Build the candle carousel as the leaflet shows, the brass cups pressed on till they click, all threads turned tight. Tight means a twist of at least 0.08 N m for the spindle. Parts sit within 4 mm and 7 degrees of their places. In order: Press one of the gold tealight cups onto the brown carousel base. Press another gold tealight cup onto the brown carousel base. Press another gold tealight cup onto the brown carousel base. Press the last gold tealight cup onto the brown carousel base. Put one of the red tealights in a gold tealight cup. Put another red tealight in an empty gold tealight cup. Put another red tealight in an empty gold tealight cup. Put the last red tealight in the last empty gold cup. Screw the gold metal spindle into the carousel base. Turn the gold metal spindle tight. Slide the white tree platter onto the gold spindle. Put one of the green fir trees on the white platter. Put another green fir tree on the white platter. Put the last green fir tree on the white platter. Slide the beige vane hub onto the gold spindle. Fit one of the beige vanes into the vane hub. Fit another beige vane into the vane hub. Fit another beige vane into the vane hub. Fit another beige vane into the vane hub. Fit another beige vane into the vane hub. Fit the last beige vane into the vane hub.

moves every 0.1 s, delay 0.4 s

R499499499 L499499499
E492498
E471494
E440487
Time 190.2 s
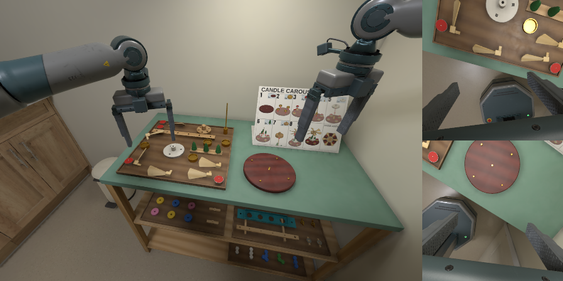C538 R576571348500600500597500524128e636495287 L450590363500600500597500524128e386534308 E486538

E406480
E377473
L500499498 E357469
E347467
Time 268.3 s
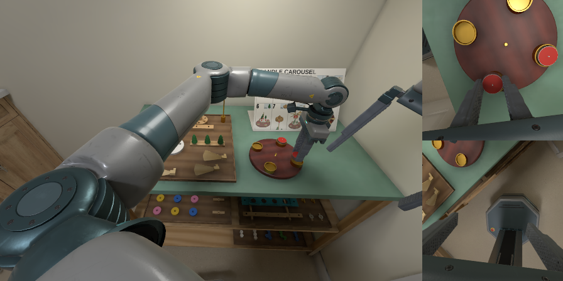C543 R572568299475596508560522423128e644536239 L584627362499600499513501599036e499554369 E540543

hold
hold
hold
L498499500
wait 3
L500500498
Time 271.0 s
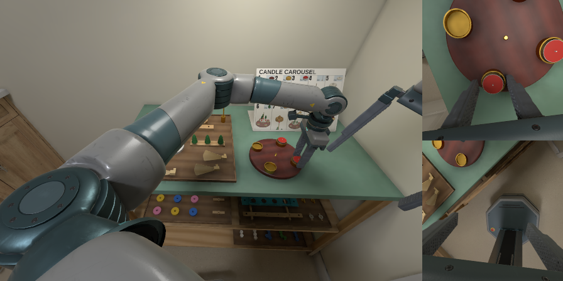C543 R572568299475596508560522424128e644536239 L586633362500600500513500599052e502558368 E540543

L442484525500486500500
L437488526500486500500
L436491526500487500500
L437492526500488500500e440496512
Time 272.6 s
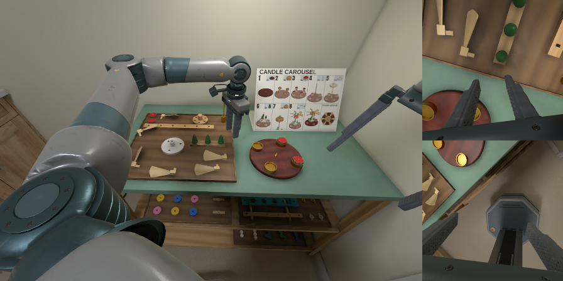C543 R572568299475596508560522424128e644536239 L519621392501600500458500591047e437552377 E540543

L438498526500485500500
L437499526501485501500
L437499526501484501500
L437500526500483501500
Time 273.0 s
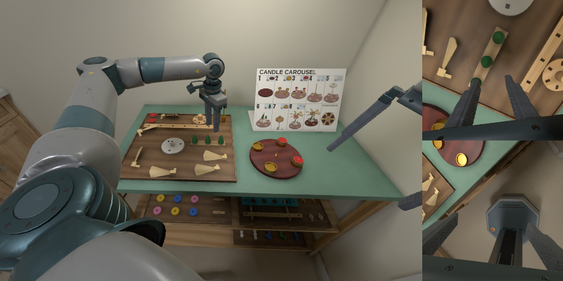C543 R572568299475596508560522423128e645536239 L498621401500600500443500582047e420552372 E540543

L437500526500481500500
L437501526500481500500
L437501526501483501500
L437502526501486501500
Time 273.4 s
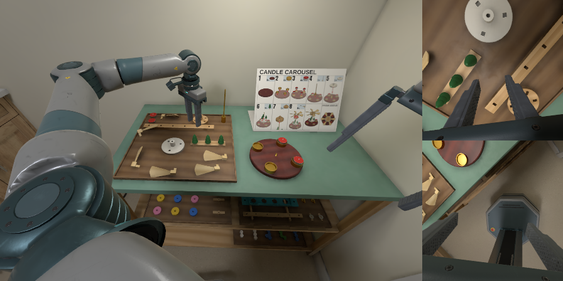C543 R572568299475596508560522424128e645536239 L480621409500600500431500573047e406553366 E540543

L438503526501488501500
L438505526500488500500
L438505526500488500500
Re500502501 L441505525501488501500e494498496
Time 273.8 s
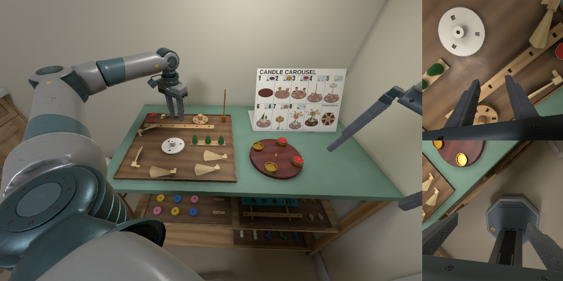C543 R572568299475596508560522423128e645536239 L456622419500600500416501554047e397554360 E540543

L446505522501488501500
L455504518501490501500
L466503513501492501500
L478502508501495501500
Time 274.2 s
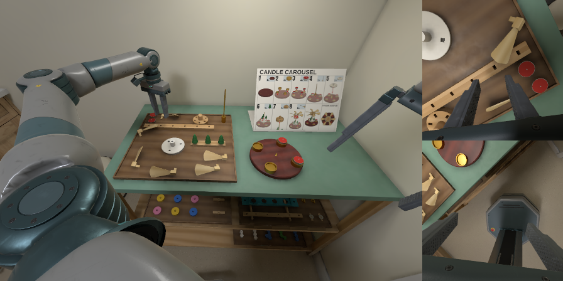C543 R572568299475596508560522423128e645536239 L438623427501600499410501544047e391555356 E540543

hold
L496499501
hold
hold
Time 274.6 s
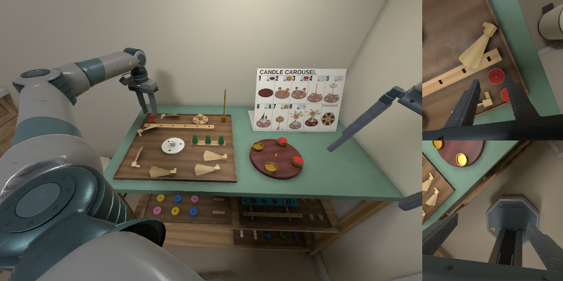C543 R573568299475596508560522423128e645537239 L421626434500600499405501532047e390554355 E540543

hold
hold
hold
L502498498
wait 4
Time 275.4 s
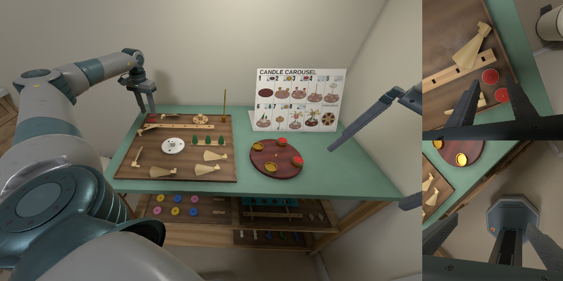C543 R572568299475596508560522423128e645537239 L419626435500600500405500530047e390554355 E540543

L501506499
L501514499
L501523499
L501527499
L501525499
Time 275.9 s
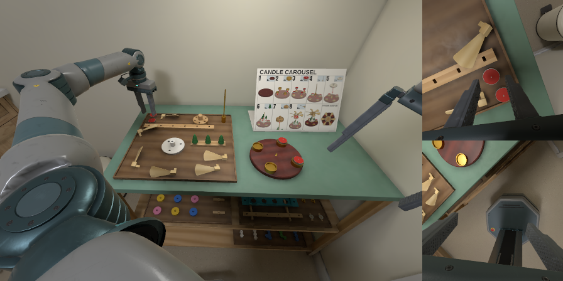C543 R572568299475596508560522423128e645537239 L419626435500600500405500530047e390554355 E540543

L501520499
L500511499
hold
hold
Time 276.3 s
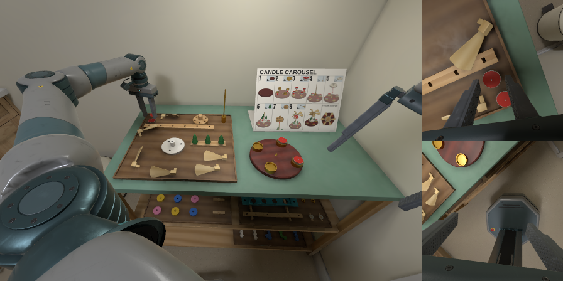C543 R572568299475596508560522423128e645537239 L420633435500600500405500530047e391556356 E540543

L500499498
L500499498500500500460
L500499498500500500460
L500498499500500500460
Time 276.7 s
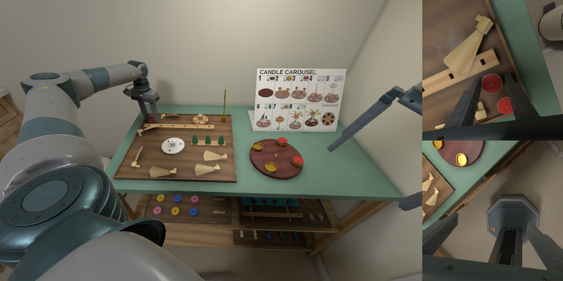C543 R572568299475596508560522423128e645537239 L420638436500600500405500530047e392557356 E540543

L500498499500500500490
L502493498500500500490
L504482497500500500490
L515472493
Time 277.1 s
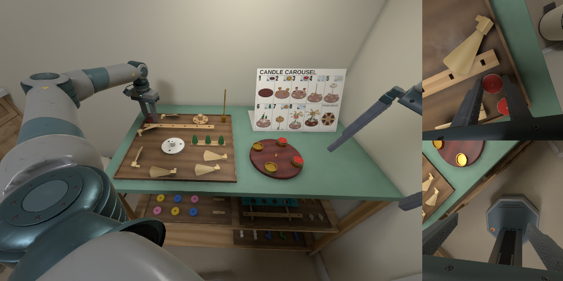C543 R572568299475596508560522423128e645537239 L420638435500600500405500530036e392557356 E540543

L531465487
L546465480
L555466477
L559470475
Re499501502 L562475474e515493511
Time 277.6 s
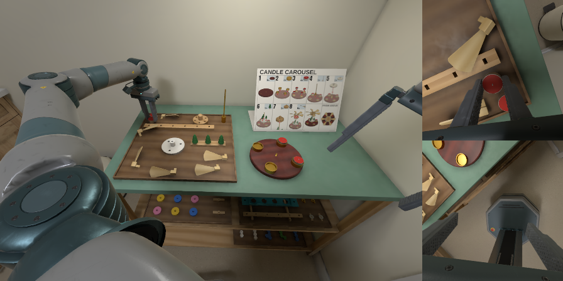C543 R572568299475596508560522423128e645537239 L421634435500600500405500530036e391556355 E540543

L564481473
L565486473
L565489472
L566493472
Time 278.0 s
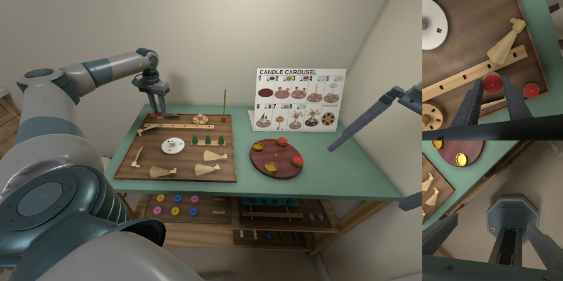C543 R573568299475596508560522423128e645537239 L438623429499600500405499530036e392554356 E540543

L566495472
L566498472e535497519
L566498472e538494519
L566498472e541494519
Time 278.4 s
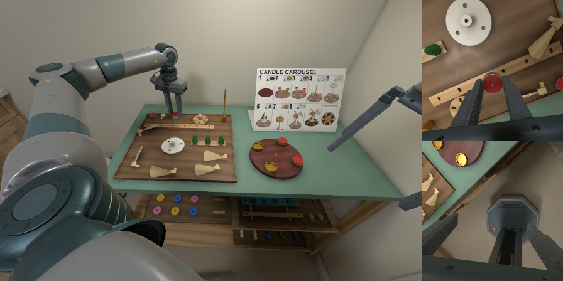C543 R572568299475596508560522423128e645537239 L459618420499600500405499530036e398552361 E540543

L565499473
L566499473
L566501472
L566502472
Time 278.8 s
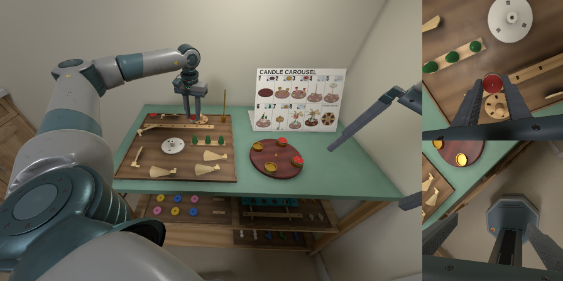C543 R572568299475596508560522423128e645537239 L479617413499600500405499530036e409551367 E540543

L566504472
L566506473
L565509473
L564512473e561505507
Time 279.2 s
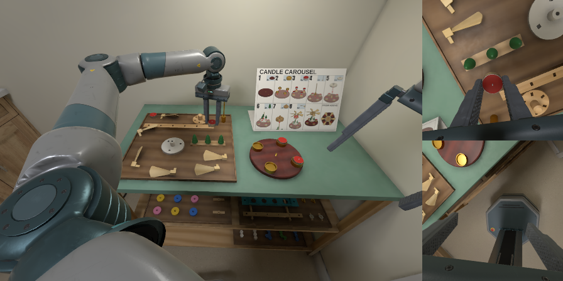C543 R572567299475596508560522423128e645536239 L503617403499600500405499530036e424550373 E540543

L561514474e558504503
L556516476
L546514480
L535510485
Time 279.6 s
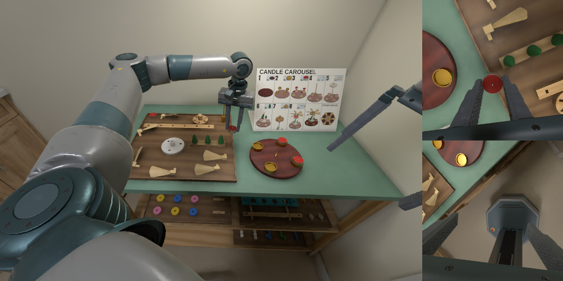C543 R572568299475596508560522423128e644536239 L525620394499600500405499530036e442551377 E540543

L522507490
hold
hold
hold
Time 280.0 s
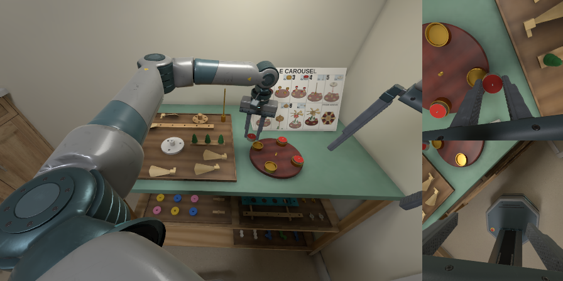C543 R572567299475596508560522423128e644536239 L544624387499600500405499530036e460552378 E540543

hold
hold
hold
L499499499
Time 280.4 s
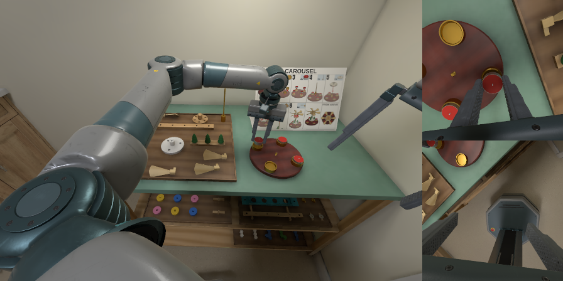C543 R572567299475596508560522424128e644536240 L550626384499600500405500530036e465553378 E540543

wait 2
L500501499
L501503499
L501507499
L501511499
L500513499
L500513499
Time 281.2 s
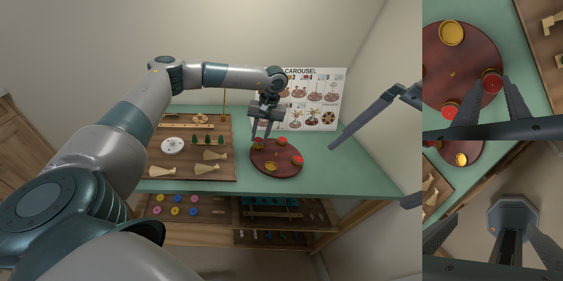C543 R572567299475596508560522423128e644536239 L550626384500600500405500530036e465553378 E540543

L500508499
L500504499
hold
hold
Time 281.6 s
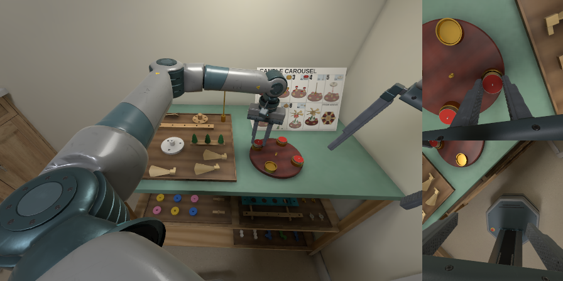C543 R572567299475596508560522423128e644536239 L550630384499600500405500530036e466555378 E540543

L499499499
L499499499500500500516
hold
hold
hold
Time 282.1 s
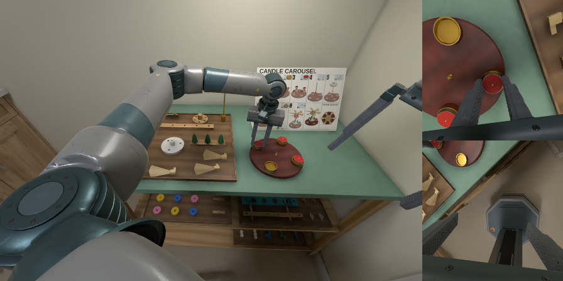C543 R572567299475596508560522424128e644536240 L550632385500600500405500530036e466556378 E540543

L500497499
L500488499
L497478501500500500503
L482474508
L463476516
L448481523
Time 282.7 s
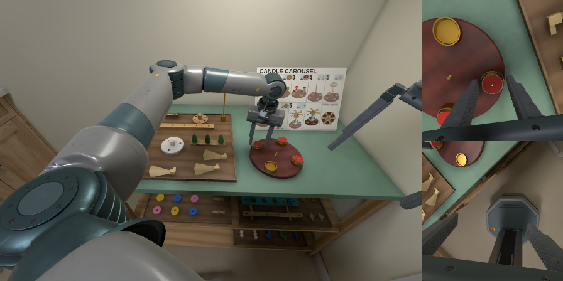C543 R572567299475596508560522423128e644536239 L550632384500600500405500530052e466556378 E540543

L441485527
L439489528
L439492528e450497495
L439493528e452498493
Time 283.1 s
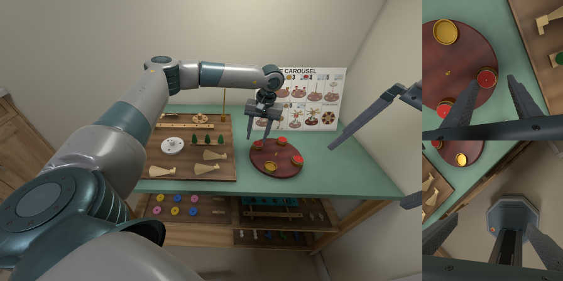C543 R572567299475596508560522424128e644536240 L545625387500600500405500530055e460553378 E540543

L439494528e453496491
L438496528
L438497529
L438498529
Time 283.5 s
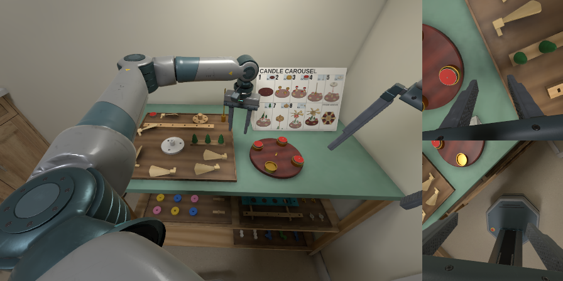C543 R572567299475596508560522424128e644536239 L526621396500600500405500530055e443552377 E540543

L439499528
L439499528
L439499528
L439498528
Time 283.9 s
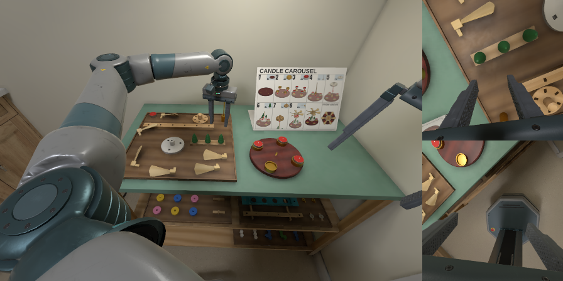C543 R572566299475596508560522424128e644536239 L505620406500600500405500530055e426551374 E540543

L439498528
L438499528
L438500529e481499489
L438501529
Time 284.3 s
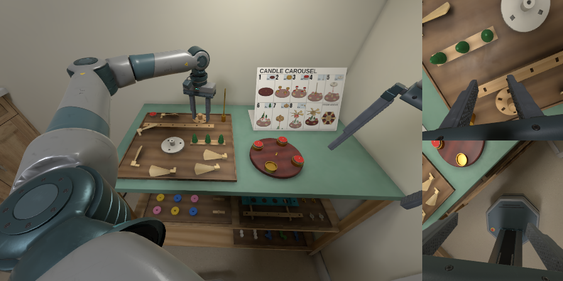C543 R572566299475596508560522424128e644536239 L485620416500600499405500530055e414552369 E540543

L439501529
L439502528
L439503528
L439504528
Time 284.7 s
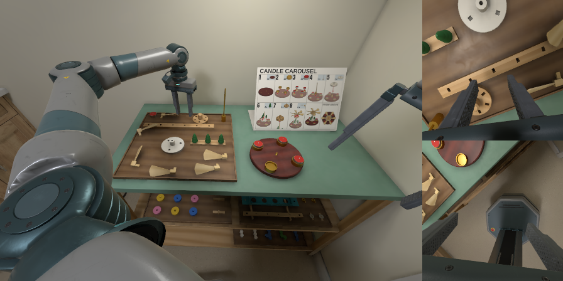C543 R572566299475596508560522424128e645536239 L467620425500600499405501530055e405552365 E540543

L441505527
L445506525
L451507522
L462505517
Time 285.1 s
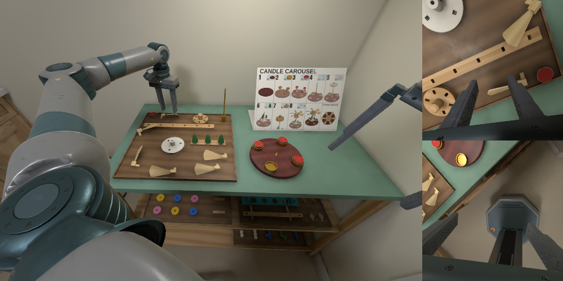C543 R572567299475596508560522423128e645536239 L444621436500600499405501530055e401553362 E540543

L473504512
L485501506
hold
hold
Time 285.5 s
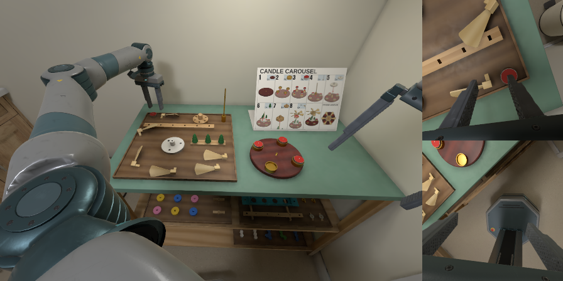C543 R572567299475596508560522423128e645536239 L425624445501600499405501530055e402554363 E540543

hold
hold
hold
L501498499
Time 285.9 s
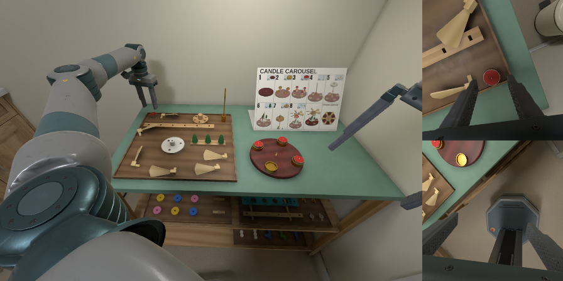C543 R572567299475596508560522423128e645536239 L418625448500600499405501530055e404555364 E540543

L502498498
hold
L501498498
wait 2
L501506499
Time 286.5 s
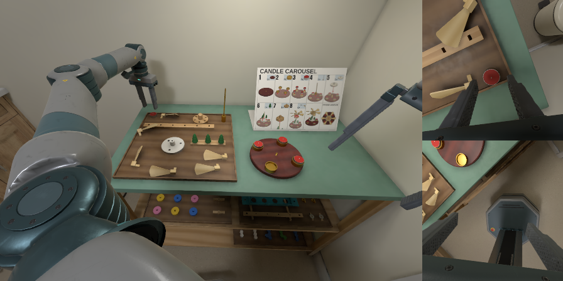C543 R572567299475596508560522423128e645536239 L418625448500600500405500530055e404554364 E540543

L501515499
L501524499501500500500
L501527499
L501525499
L501519499
L501511498
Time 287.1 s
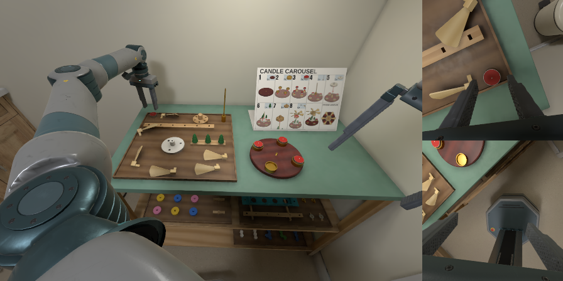C543 R572567299475596508560522424128e645536239 L418627448500600500405500530055e404555364 E540543

hold
L500500498
hold
L500499498500500500460
